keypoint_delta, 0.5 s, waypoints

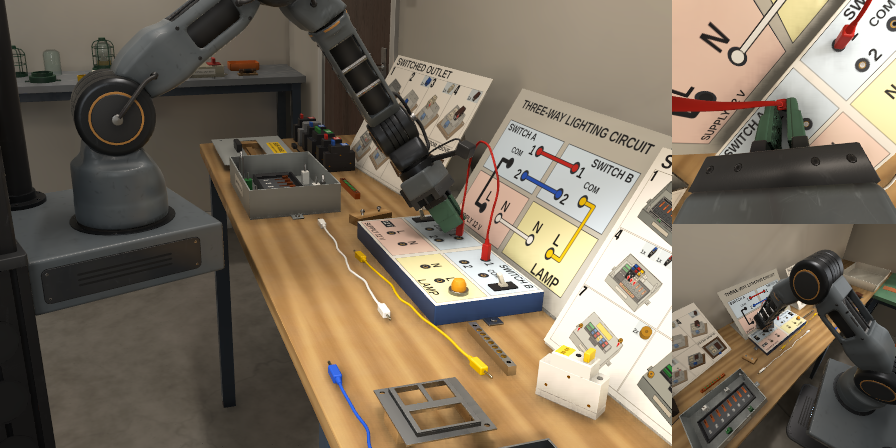R 207 427 1175, 56 79 -25, -40 0 -92, 11. Base. Camera 492, 0 35 94, 100 -1 0

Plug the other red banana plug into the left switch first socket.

R502513498491502491500502511 B500500500
